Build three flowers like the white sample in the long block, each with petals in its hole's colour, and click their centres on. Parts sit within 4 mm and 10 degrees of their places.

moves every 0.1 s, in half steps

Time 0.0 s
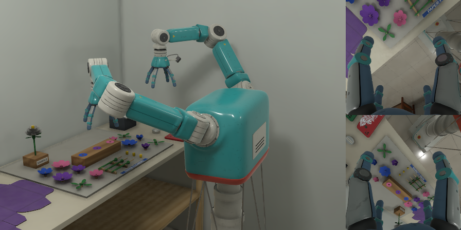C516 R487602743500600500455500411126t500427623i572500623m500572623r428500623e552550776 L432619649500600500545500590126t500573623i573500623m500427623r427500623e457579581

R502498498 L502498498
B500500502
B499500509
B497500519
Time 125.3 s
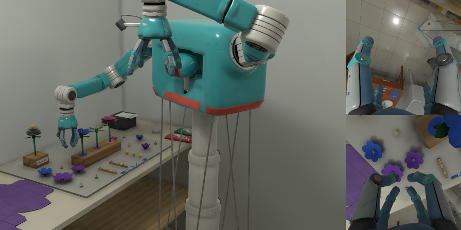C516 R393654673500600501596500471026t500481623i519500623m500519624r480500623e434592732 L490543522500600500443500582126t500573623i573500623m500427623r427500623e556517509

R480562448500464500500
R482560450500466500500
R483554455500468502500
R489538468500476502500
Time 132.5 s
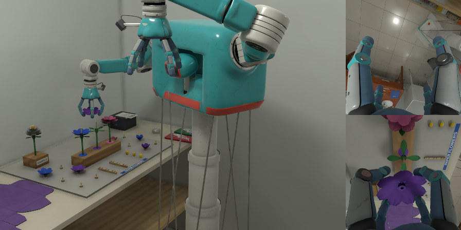C516 R410633722500600500526500403059t500461623i533500623m500533623r466500623e466580767 L490543522500600500443500582126t500573623i573500623m500427623r427500623e556517509

hold
R505504507496498499500
R510514514492498499500
R517526521487500496500
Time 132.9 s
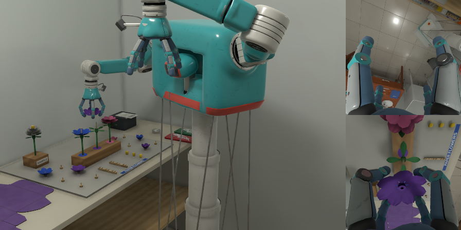C516 R411635723500600498527498404059t500461623i533500623m500533623r466500623e468580768 L490543522500600500443500582126t500573623i573500623m500427623r427500623e556517509

R520532528483500495500
R516534523486500498500
R512532514492500499500
R505524507496500499500
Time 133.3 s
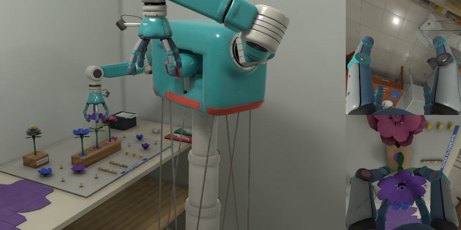C516 R414642727503599488526487404059t500461623i533500623m500533623r466500623e475582769 L490543522500600500443500582126t500573623i573500623m500427623r427500623e556517509

R502516502
R500512500
R500510500
R500506500t500501500i506500500m500506500r495500500
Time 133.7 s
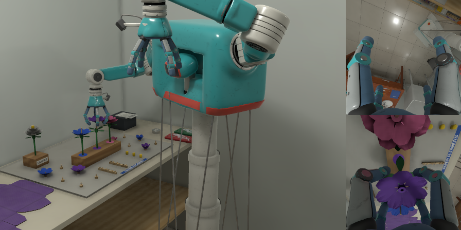C516 R414646727503599487526487404059t500461623i533500623m500533623r467500623e476583768 L490543522500600500443500582126t500573623i573500623m500427623r427500623e556517509

hold
hold
hold
hold
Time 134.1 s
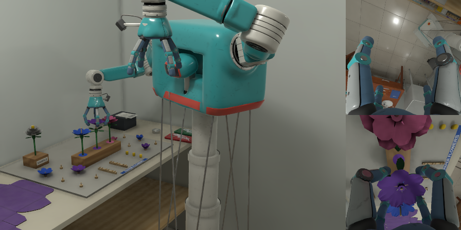C516 R414646727503599487526487404064t500461623i538500623m500538623r462500623e476583768 L490543522500600500443500582126t500573623i573500623m500427623r427500623e556517509

hold
R502498502
hold
hold
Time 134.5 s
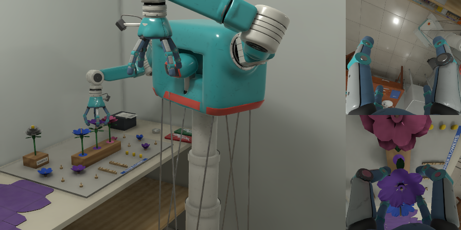C516 R414646727503599487526487404064t500461623i539500623m500538623r462500623e476583768 L490543522500600500443500582126t500573623i573500623m500427623r427500623e556517509

hold
R500506500
R498514500
R496516499
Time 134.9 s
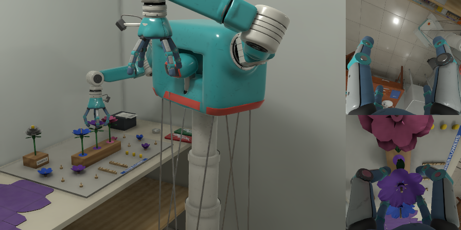C516 R414648727503599487526487404064t500461623i539500623m500538623r462500623e476584768 L490543522500600500443500582126t500573623i573500623m500427623r427500623e556517509

R496514499
R498508500
hold
R500498500
